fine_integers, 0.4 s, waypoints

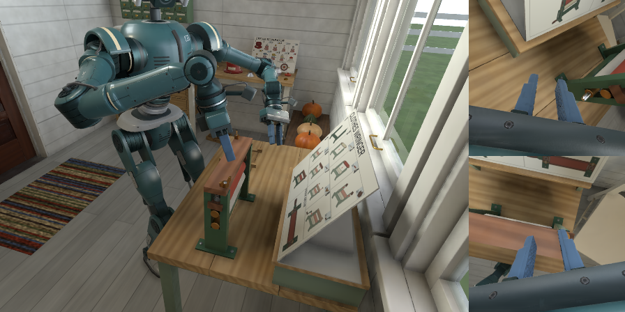R 574 -219 1030, 24 20 -95, 74 -67 4, 32. L 501 144 893, 47 -46 -75, -36 -88 32, 26. Base. Camera 936 -658 1360, -53 67 -51, 77 64 4
57400,-21877,103029,-27588,-12319,-4603,3226,50059,14362,89290,25795,-3614,7829,2631,0,0,0

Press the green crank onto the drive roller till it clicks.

55529,-18487,106949,-26700,-8519,-9247,3226,51539,18800,86772,24744,3496,6063,2631,-13,8,-1
